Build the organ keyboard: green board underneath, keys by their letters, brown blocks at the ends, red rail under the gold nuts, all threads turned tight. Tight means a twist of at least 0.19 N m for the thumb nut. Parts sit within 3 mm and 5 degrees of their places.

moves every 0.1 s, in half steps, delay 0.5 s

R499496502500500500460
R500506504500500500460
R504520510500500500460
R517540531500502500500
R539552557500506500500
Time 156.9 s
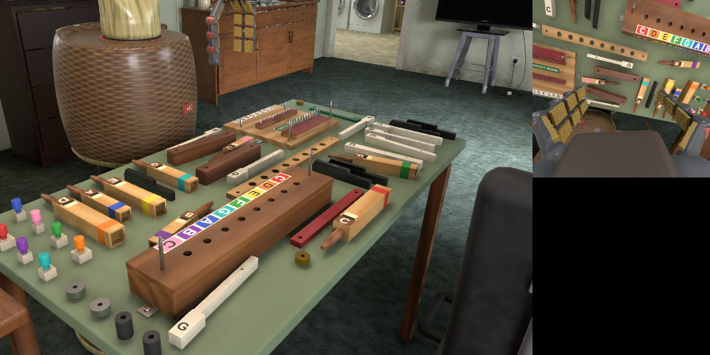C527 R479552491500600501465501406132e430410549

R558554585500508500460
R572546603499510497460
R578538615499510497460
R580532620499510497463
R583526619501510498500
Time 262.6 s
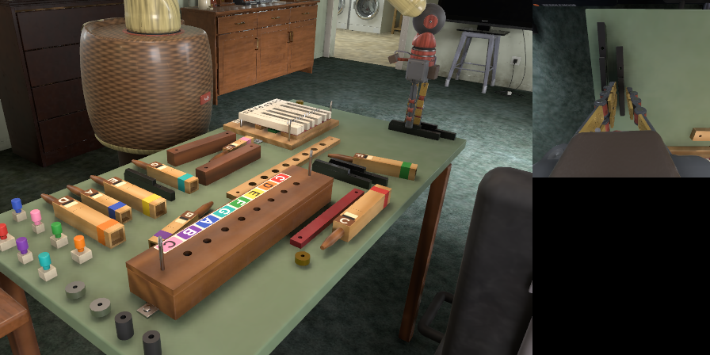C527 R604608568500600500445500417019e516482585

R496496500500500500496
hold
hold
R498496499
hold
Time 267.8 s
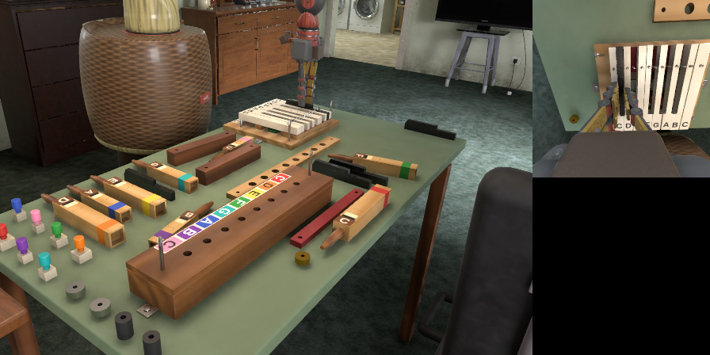C527 R527600583500600501441501419009e480437591

hold
hold
hold
hold
hold
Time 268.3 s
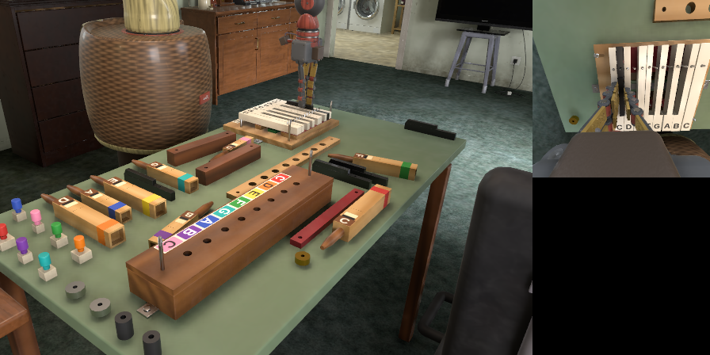C527 R527600583500600501441501419016e480437591

hold
R496480498
R501464498
R525444493
R554440490500500500525
R596452482
R622474477499500502500
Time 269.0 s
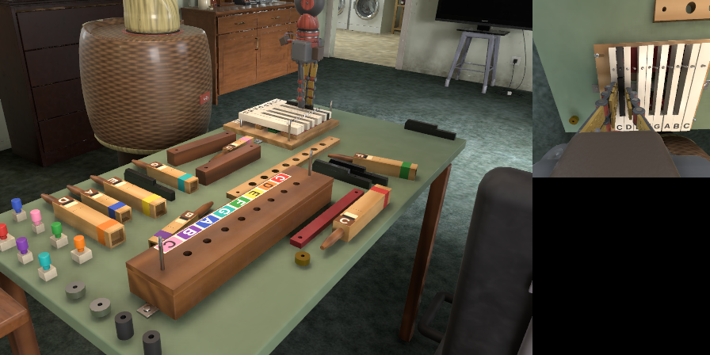C527 R527600583500600501441501419016e479436592

R640490471
R642492472
R637496473
R636496474
R636502474499500497500
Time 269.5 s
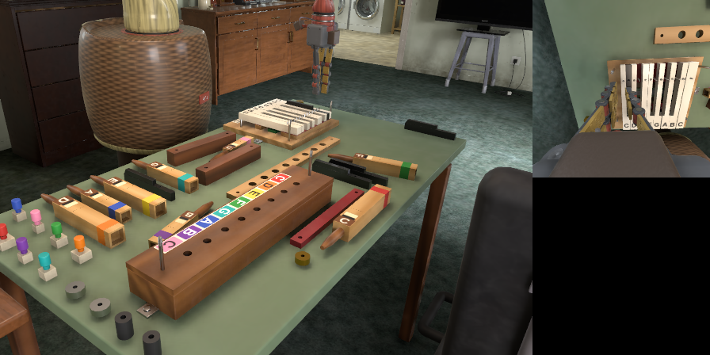C527 R544589580500600501441501419016e482435591

R637504473
R630510474
R623514475
R611520479
R599524481
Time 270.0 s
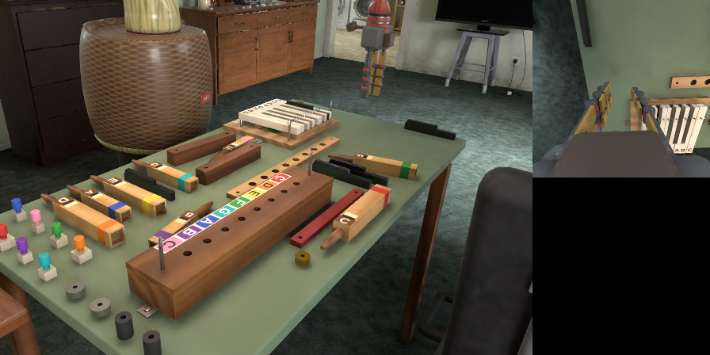C527 R580589574499600501441500419041e500452589

R578528485
R550528490
R524524495
R505510498
R498500499499500497500
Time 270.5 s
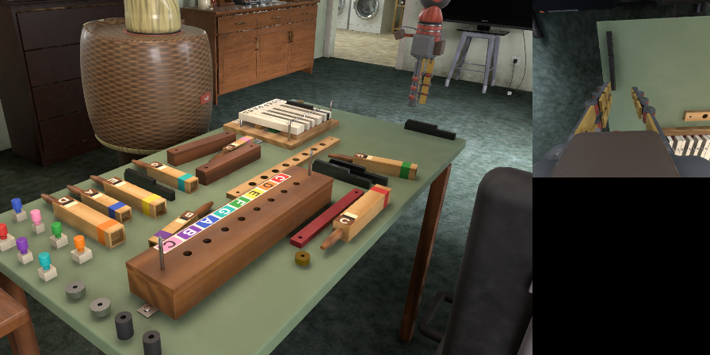C527 R611594569498600501441499419041e516480586

hold
hold
hold
hold
hold
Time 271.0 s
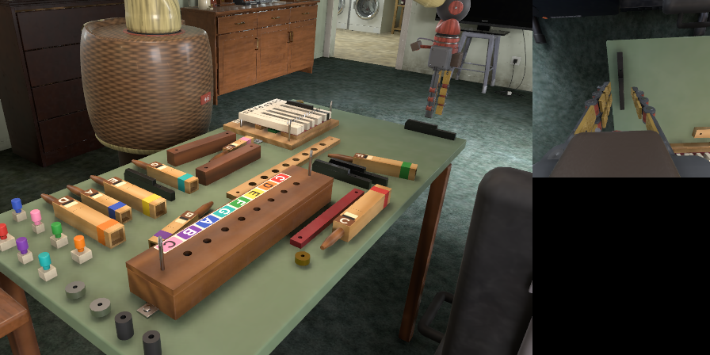C527 R618599568499600500441500419041e520494585

R493494501
hold
hold
hold
hold
R491500501500500500478
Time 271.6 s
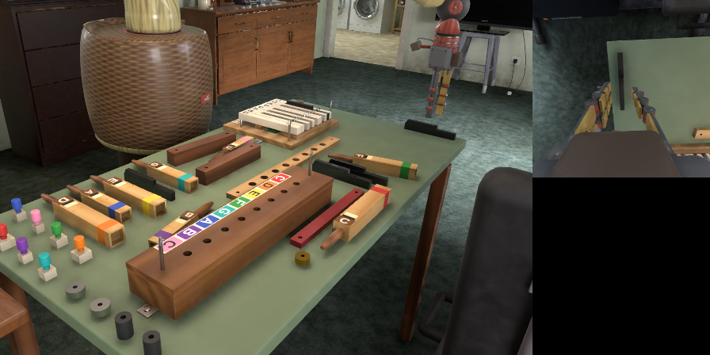C527 R619599568500600500441500419041e520493585

R488506504
R487514505
R489520506
R492526503
R495528502
